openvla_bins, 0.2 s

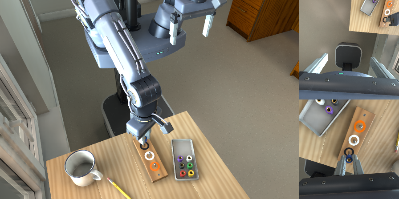R -17 128 738, -2 67 74, -64 57 -52, 17. L 127 -202 703, -1 67 74, -91 30 -29, 110. Camera 701, 2 -67 -74

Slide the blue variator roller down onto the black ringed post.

128 132 134 128 128 128 0 128 128 128 128 128 128 255
